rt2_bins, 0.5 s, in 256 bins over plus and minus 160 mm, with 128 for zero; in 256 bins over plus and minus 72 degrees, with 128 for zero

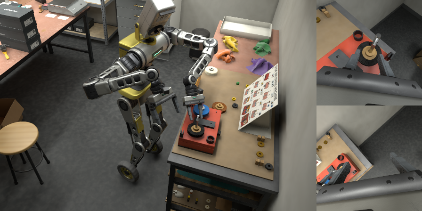R 441 -399 353, 55 -15 -82, -25 -97 0, 110. L 481 -157 173, 55 -49 -68, -67 -74 0, 49. Base. Camera 876 -1186 1232, -39 63 -67, 83 56 3

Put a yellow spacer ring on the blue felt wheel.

0 128 128 128 128 128 128 0 111 196 185 135 136 156 148 128 128 128
